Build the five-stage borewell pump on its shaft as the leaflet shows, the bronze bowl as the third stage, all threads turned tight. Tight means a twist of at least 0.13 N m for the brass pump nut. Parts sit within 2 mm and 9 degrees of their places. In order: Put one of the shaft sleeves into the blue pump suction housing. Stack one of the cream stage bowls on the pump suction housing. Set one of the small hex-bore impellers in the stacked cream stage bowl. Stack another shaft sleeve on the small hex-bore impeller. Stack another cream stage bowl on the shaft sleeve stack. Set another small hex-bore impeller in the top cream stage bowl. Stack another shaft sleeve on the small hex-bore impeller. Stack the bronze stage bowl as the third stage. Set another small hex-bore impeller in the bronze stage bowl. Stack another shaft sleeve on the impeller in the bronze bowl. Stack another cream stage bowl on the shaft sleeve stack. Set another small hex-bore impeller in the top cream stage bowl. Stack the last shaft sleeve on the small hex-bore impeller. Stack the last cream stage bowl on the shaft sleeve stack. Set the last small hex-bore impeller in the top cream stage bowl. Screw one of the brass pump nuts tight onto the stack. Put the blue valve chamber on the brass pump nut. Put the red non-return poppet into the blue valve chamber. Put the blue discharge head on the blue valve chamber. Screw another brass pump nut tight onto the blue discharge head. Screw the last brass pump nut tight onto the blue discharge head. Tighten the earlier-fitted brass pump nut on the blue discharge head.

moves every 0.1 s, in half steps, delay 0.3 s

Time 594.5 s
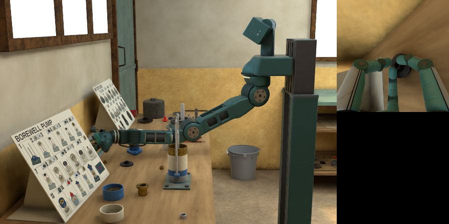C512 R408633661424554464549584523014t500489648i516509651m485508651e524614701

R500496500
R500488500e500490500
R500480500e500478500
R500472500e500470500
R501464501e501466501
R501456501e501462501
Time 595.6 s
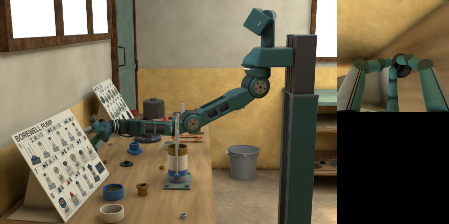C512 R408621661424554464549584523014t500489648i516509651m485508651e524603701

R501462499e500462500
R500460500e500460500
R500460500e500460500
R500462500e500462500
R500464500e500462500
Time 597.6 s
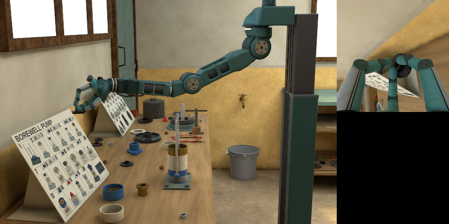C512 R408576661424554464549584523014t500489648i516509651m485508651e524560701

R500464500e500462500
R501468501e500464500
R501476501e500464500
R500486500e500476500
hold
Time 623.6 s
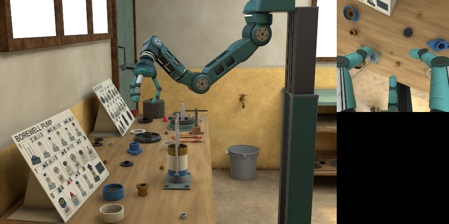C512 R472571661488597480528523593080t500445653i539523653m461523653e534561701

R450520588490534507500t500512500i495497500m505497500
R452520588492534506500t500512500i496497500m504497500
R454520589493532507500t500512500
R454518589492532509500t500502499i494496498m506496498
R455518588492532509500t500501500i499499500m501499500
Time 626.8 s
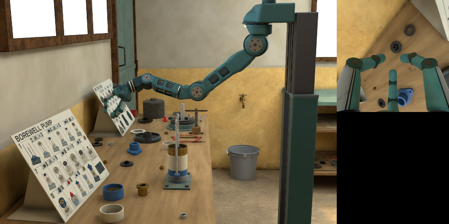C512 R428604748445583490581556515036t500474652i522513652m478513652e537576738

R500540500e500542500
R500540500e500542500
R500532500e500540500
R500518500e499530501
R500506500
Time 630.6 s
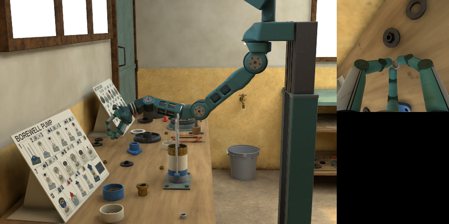C512 R430627739443580482576559525015t500490648i516509651m484509651e539598735

R528556497499474499500
R511552500
R504534501500496500500
R503516500
R501504499
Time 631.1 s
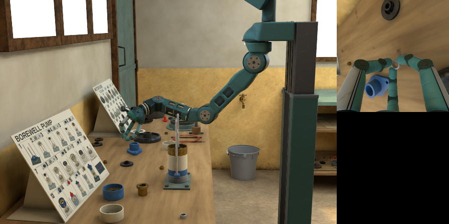C512 R446632737451580466566560546015t500490648i516509651m484509651e547603740

hold
hold
hold
R500500500t500497501i491495496m509495496
Rt500491503i498499499m502499499
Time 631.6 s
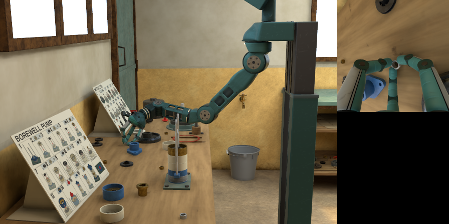C512 R447637737451580465565560547015t500490648i516509651m484509651e547604740

Rt500486504i505503501m495503501
Rt500487504i507504501m493504501
Rt500492502i507504501m493504501
hold
hold
Rm497502501
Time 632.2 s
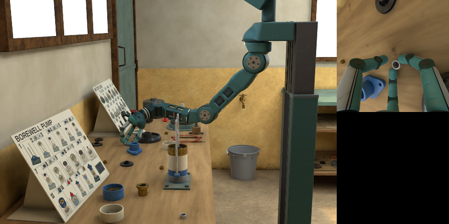C512 R446637737451580465565560547028t500477652i519511652m481511652e547604740

R506494506
R514480511i503502501
R521462515i501500500m499500500
R527454518i499499500m501499500
R518462513504500493500
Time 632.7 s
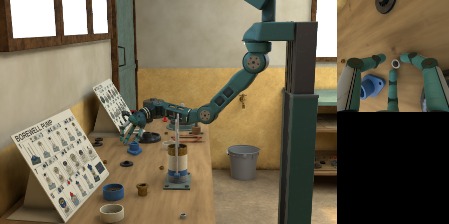C512 R447636738451580465565560547038t500474653i524514653m476514653e547604740

R503478503508500486500
R491486494513498479500
R489488492515498476500
R487486493518500476500
R489486492520500474500
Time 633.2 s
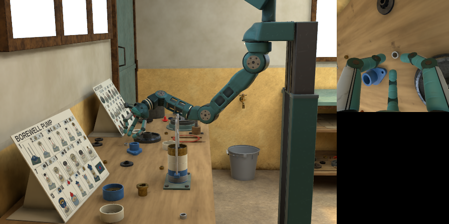C512 R452627741457585469569553549037t500474653i523513653m477513653e548604742

R490486493520500474500
R490486493520500474500
R489486492518500473500
R489486492517500474500
R491488494515500479500
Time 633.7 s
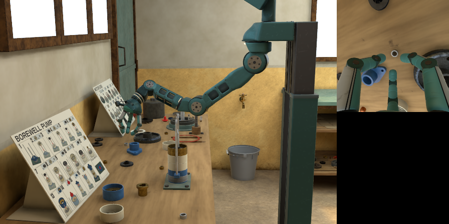C512 R449624739479597485578526556036t500474653i523513653m477513653e536593739

R494490494514500483500
R496492496510500490500
hold
hold
R499530501500500500500t500501500i499499500m501499500
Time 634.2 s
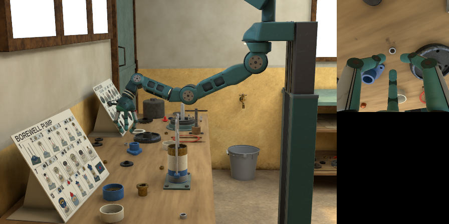C512 R447621738499600499581501558036t500474653i523513653m477513653e525579735

R497558500
R499566499
R499558499
R500544500
R500530500
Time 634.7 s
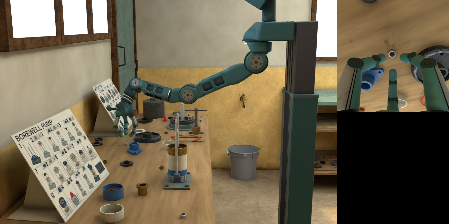C512 R447628738501600500581499558035t500475653i522513653m478513653e525578734

R499516501
hold
R500500500
hold
Rt500503500i497498500m503498500
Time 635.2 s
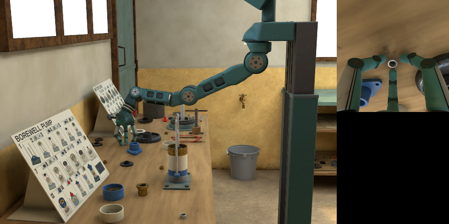C512 R447638738500600500581500558034t500475653i522513653m478513653e525579734

Rt500505500i495497500m505497500
Rt500505500m505497500
Rt500505500i495497500m505497500
Rt500505500i495497500m505497500
Rt500505500i495497500m505497500
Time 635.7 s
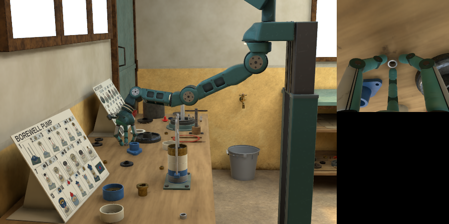C512 R447638738500600500581500558027t500478653i519511653m481511653e526580734

Rt500505500i495497500m506497500
Rt500503498i496498497m505497497
Rt500507496i491495494m510494494
Rt500511494i486492491m515491490
R500494500i486492492
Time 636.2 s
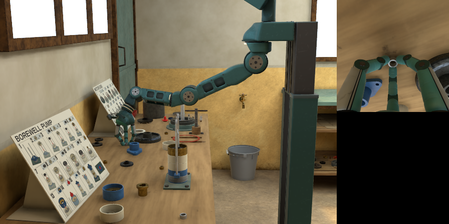C512 R447637738500600500581500558018t500483653i515509654m485509654e526580734

R500466500500498500500
R501438493500494500500
R510426470500484500500
R518430442500476500500
R525450421500470500500
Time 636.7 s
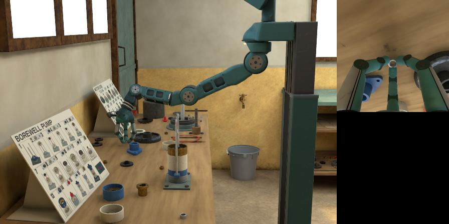C512 R447633738500600500581500559016t500484652i514508652m486508652e526580734

R531472406500466497500
R533482404500466497500
R535482402499466499500
R536480404499464499500
R536480404500464500500
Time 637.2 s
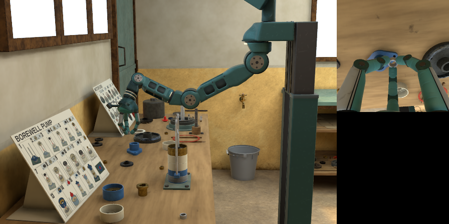C512 R453619719500600501563500578016t500484652i514508652m486508652e526582727

R538482405500464500500
R539482406499464499500
R540480408499464499500
R539480409500466497500
R540482411500466497500
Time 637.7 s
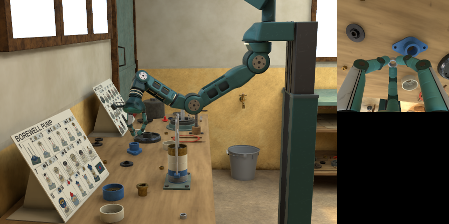C512 R463614692499600501533500594016t500484652i514508652m486508652e528586714

R540482413499466499500
R536484426500470500500
R528488443500476500500
R514494469499486499500
R503498491
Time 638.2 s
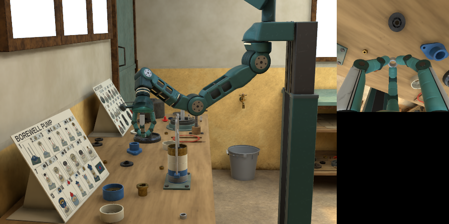C512 R474609668500600500501500600016t500484652i514508652m486508652e529585701

hold
hold
R500494500
R500482500e500484500
R500466500t500511495i487491493m513492493e500468500
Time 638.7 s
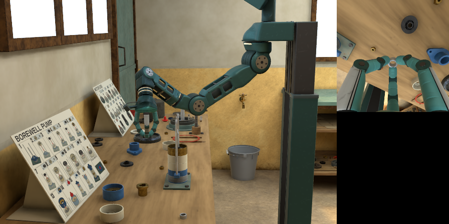C512 R477607662500600500492500600016t500484652i514508652m486508652e529584696

R501456501i487491493e500460500
R501458501i487491493e500460500
R500470500i487491493e503466500
Ri487491493e503482500
Ri487491493
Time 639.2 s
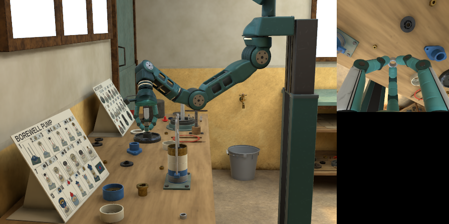C512 R477599662500600500492500600016t500484652i514508652m486508653e529578696

R500500500i488491493
Ri488491493
Ri488491493
Ri488491493 B499500500
Ri488491493 B491500500
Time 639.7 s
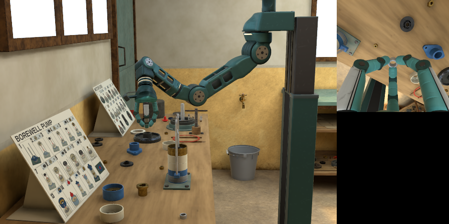C512 R477597662500600500492500600016t500484652i514508652m486508653e530573697

Ri488491493 B479500500
Ri488491493 B471500500
Ri488491493 B475500500
Ri488491493
Ri488491493
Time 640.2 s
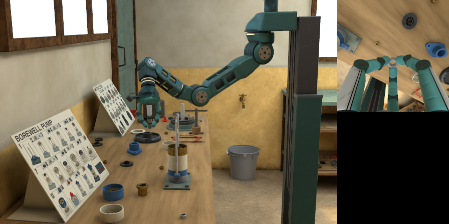C512 R482598662501600500492500600016t500484652i514508652m486508653e534573696

Ri488491493
Ri488491493
Ri488491493
Ri488491493
Ri488491493
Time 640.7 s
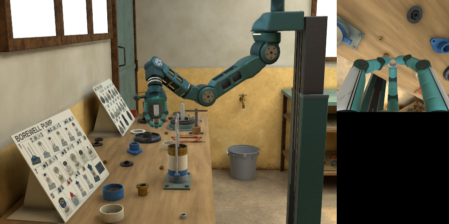C512 R487598662501600500492500600016t500484652i514508652m486508653e540573696

Ri488491493
Ri488491493
Ri488491493
R504494496500502500500i488491493
R506486483500514500500i488491493
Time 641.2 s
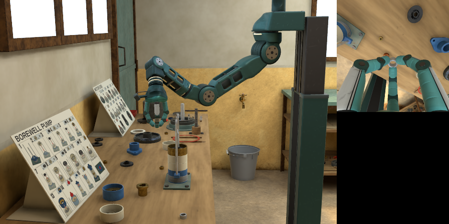C512 R487597662500600500492500600016t500484652i514508652m486508653e540573696

R505476469500524500500i488491493
R508466455500532500500i488491493
R512458445500536500500i488491493
R519448435501534501500i488491493
R524440425500526503500i488491493
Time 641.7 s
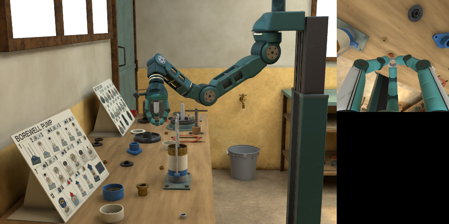C512 R489593657501600500505500600016t500484652i514508652m486508653e540573693

R528438418499508501500i488491493
R529440419500488500500i488491493
R528450429500474500500i488491493
R526464439500466500500i488491493
R524474450500462500500i488491493
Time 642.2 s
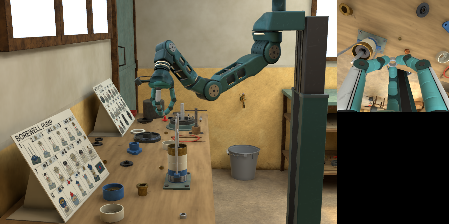C512 R495578637500600500524500597016t500484652i514508652m486508653e542565680

R521480456497462500500i488490493
R520484460497462500500i488490493
R521488462500462500500i488490493
R521490465500462500500i488490493
R520494466499464499500i488490493
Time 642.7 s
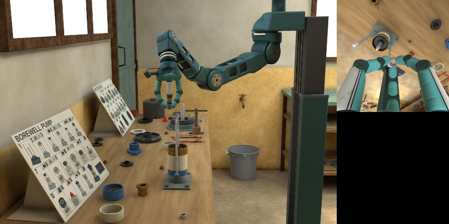C512 R501570622500600500492500600016t500484652i514508652m486508653e543553670

R517496472499470499500i488490493
R513498479500476500500i488490493
R508498489i488490493
R503498497499496501500i488490493
Ri488490493
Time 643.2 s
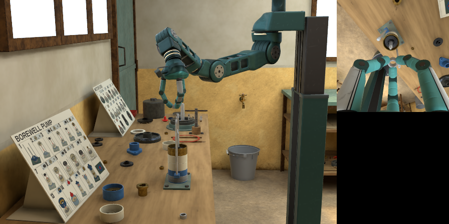C512 R506568613500600500460500592016t500484652i514508652m486508653e544544665

Ri488490493
R500504500i488490493
R503524500i488490493
R504544501501498499500i488490493
R503558503i488490493
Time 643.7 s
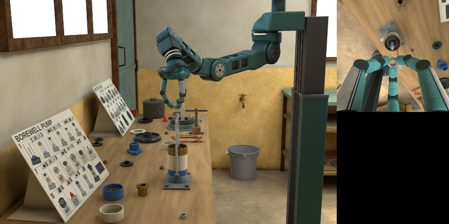C512 R507568612499600500457500590016t500484652i514508652m486508653e544542664

R501560501500500500500i488490493
R500554500i488490493
R500542500t500511494i488490493
R501522501i488490493
Ri488490493
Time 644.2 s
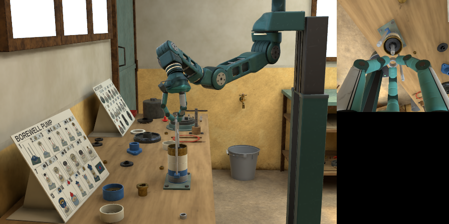C512 R508581612500600500456500590016t500484652i514508652m486508653e546551665

R500500500i488490493
Ri488490493
Ri488490493
Ri488490493m514492492
R500500500i488490493
R499502499i488490493
R499506499i488490493
R500508500i488490493
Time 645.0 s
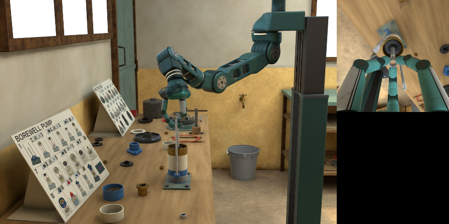C512 R508585612500600500456500590016t500484652i514508652m486508653e547555666

R500510500i488490493
R499510501i488490493
R499510501i488490493
R500508500t500510495i488490493
R500508500i488490493
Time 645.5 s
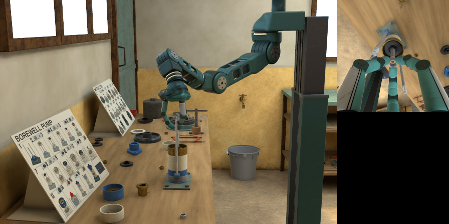C512 R508587612500600500456500590016t500484652i514508652m486508653e547555666

R500508500i488490493
R500510500i488490493
R500510500i488490493
R501508501i488490493
Ri488490493
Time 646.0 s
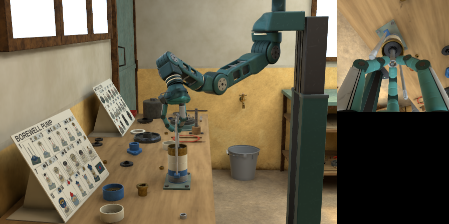C512 R507590612500600500456500590016t500484652i514508652m486508653e547557666

Ri488490493
R499500499i488490493
Ri488490493
Ri488490493
R500516500i488490493
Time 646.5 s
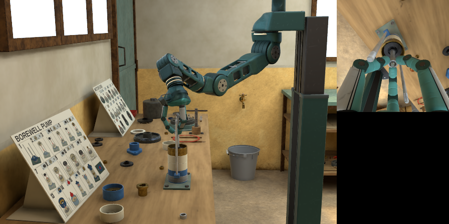C512 R508591612500600500456500590016t500484652i514508652m486508653e547558667

R500544500i488490493
R499556499i488490493
R499550499i488490493
R500532500i489490493
R500514500i489490493
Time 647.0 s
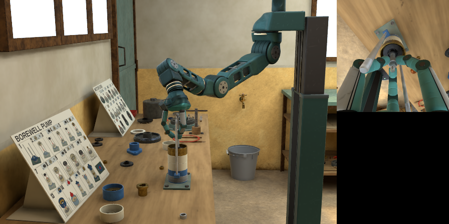C512 R508597612500600500456500590016t500484652i514508652m486508653e548560667

Ri489490493
Ri489490493
Ri489490493m513492492
Rt500505498i495495497m507496497
R500498500t500499500i500500501m500500501
Ri501501500m499500500
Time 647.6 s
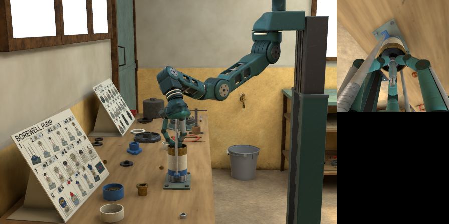C512 R508603612500600500456500590016t500484652i514508652m486508653e549563668

R500496500t500498500i501501500m499501500
R500476500t500498500i502501499m498501499
R500444500t500497499i503502499m497502499
R500416500t500491500i508505500m492505499
R500400500t500486500i512507500m488507500
R500396500500502500500t500482501i515509500m485509500
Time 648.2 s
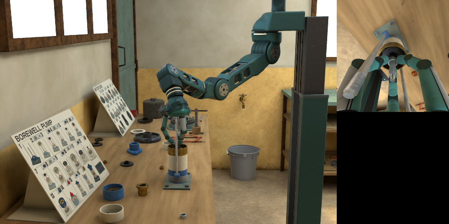C512 R508599612500600500456500590021t500481652i516509652m484509653e549562668

R501400501500506500500t500481500i516510500m484509500
R501406501501516499500t500481500i517510500m483510500
R500412500501528499500t500486500i514508500m486508500
R492436514500536500500
R482470538500538500500
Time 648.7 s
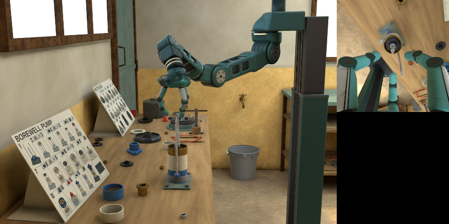C512 R508572612500600500459500591062t500459652i533519652m466519653e545549665

R472500557500538500500
R469518565500536500500t500499500
R471530569500536500500
R474536569500536500500
R474540575501536499500
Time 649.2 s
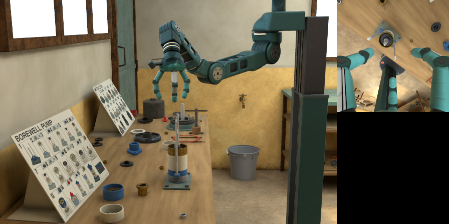C512 R503562621500600500492500600087t500448652i545526652m455526653e543546667

R475544582501536499500
R478546588501536501500
R479548592501534501500
R482548592501530499500
R486550593501526499500
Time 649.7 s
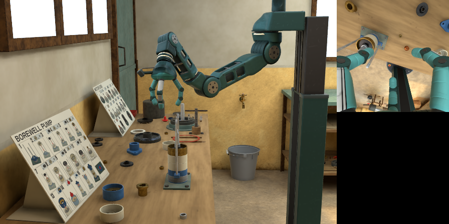C512 R496573642500600499527501596087t500448652i545526652m455526653e541561679

R491550595500524500500
R494550595500522500500
R498550593503518500500
R502550592503516500500
R508552592500518500500
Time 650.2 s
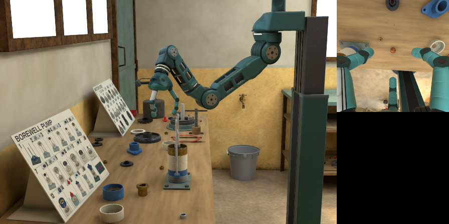C512 R492586668500600499552501586087t500448652i545526652m455526653e543577695

R510552592500518500500
R513552592501516499500
R518554590501518499500
R523554588500520500500
R527554586500522500500
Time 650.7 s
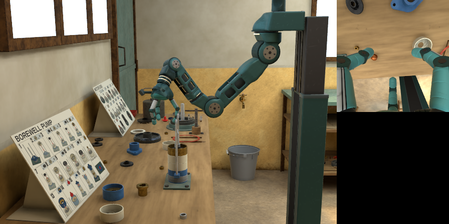C512 R493601693500600500565501576087t500448652i545526652m455526653e550589710

R527548578503522500500
R526542565503520500500
R517528539500514500500
R507512516
hold
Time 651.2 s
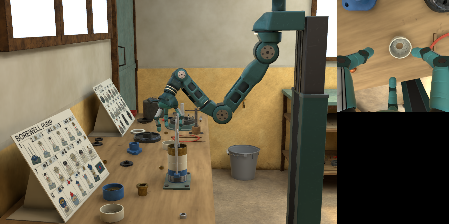C512 R500615716500600500579500562087t500448652i545526652m455526653e562600722

hold
hold
R500504500
R499528501
R497552503
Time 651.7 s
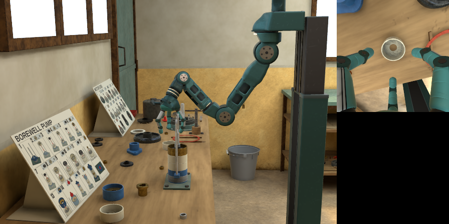C512 R502617720500600500581500558087t500448652i545526652m455526653e566602724

R497562503
R499560504
R500546503
R500532500
R501516499
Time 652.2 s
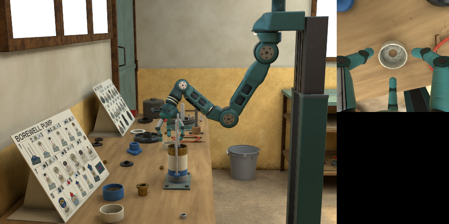C512 R501628720500600500581500558088t500448652i545526652m455526653e570605723

R501504499
hold
hold
Rt500503500i498499500m502499500
Rt500505500i496497500m504498500
Rt500505500
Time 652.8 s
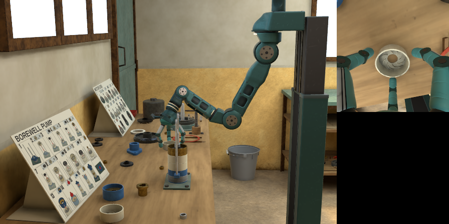C512 R501634721500600500581500558087t500448652i545526652m455526653e574606723

Rt500505500i496498500m504498500
Rt500505500i496498500m504497500
Rt500505500i496498500m504497500
Rt500505500i496498500m504497500
Rt500505500i496498500m504497500
Rt500501500i496498500m505497500
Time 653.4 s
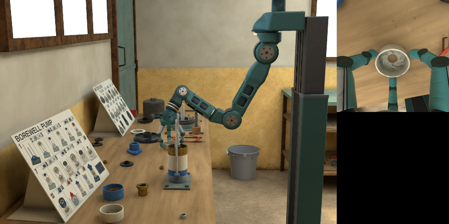C512 R501634721500600500581500558075t500455652i540523652m460523653e574606723

Rt500503499i496497499m505497499
Rt500509498i489494497m511494497
Rt500514496i483490495m517490495
Rt500514497i483490495m517490495
hold
R500494500
R499466499500498500500
R497434494500496500500
R490416479500492500500
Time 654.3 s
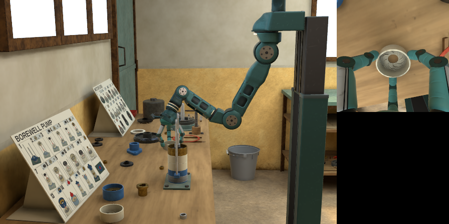C512 R501634721500600500581500558067t500459652i536521652m464521652e574606723

R483414458500486500500
R476424437501482499500
R474438421501482499500
R475444414500482500500
R478444411500482500500
